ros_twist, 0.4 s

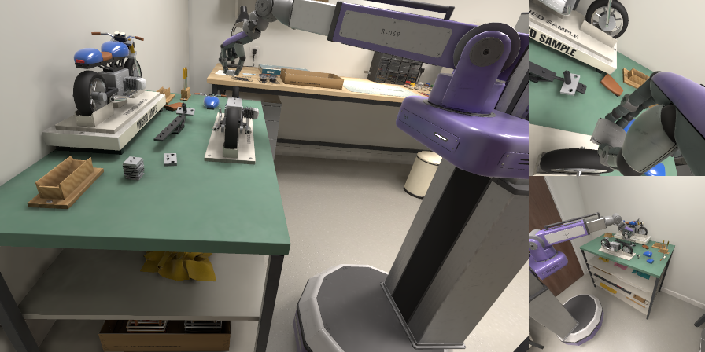R 637 -378 1050, 0 0 -100, 93 -38 0, 25, tips 15 24 122, 24 63 123, 7 65 123, -8 29 65, -16 30 56. Base. Camera 603 656 1201, -11 -87 -48, -99 7 11

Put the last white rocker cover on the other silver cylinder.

twist: {linear: {x: 0.107, y: 0.239, z: 0.012}, angular: {x: 0.00, y: 0.01, z: 0.12}}
gripper: {position: 0.010}
thumb: {thumb_x: 0.000, thumb_y: 0.000, thumb_z: 0.000}
index: {index_x: 0.000, index_y: 0.000, index_z: 0.000}
middle: {middle_x: 0.000, middle_y: 0.000, middle_z: 0.000}
ring: {ring_x: 0.000, ring_y: 0.000, ring_z: 0.000}
little: {little_x: 0.000, little_y: 0.000, little_z: 0.000}
cmd_vel: {linear: {x: 0.000, y: 0.000}, angular: {z: 0.000}}
